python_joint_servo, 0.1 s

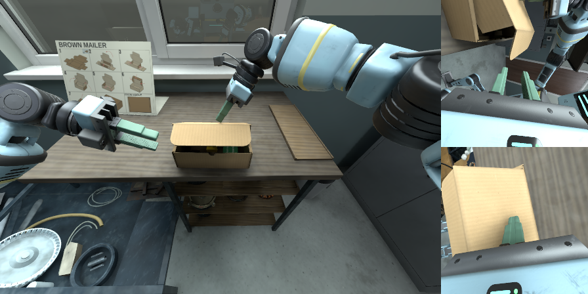R joints 141 10 -105 52 137 -76 -50, 643 1 882, -13 51 -85, 99 -2 -16, 0. L joints 90 56 -38 112 127 -67 34, 483 152 928, -3 -93 -37, -16 -36 92, 30. Torso joints 246. Base. Head 0 45. Camera 243 0 1148, 71 0 -71, 0 -100 0
right.servo_j([2.452, 0.172, -1.826, 0.903, 2.395, -1.328, -0.878])
right.gripper.move(0.000)
left.servo_j([1.565, 0.975, -0.658, 1.949, 2.211, -1.161, 0.594])
left.gripper.move(0.030)
torso.move(0.246)
base.move(0.000, 0.000, 0.000)
head.move(0.000, 0.786)

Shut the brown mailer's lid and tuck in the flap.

right.servo_j([2.451, 0.172, -1.826, 0.903, 2.395, -1.329, -0.879])
left.servo_j([1.837, 0.905, -0.816, 1.978, 2.071, -1.364, 0.952])
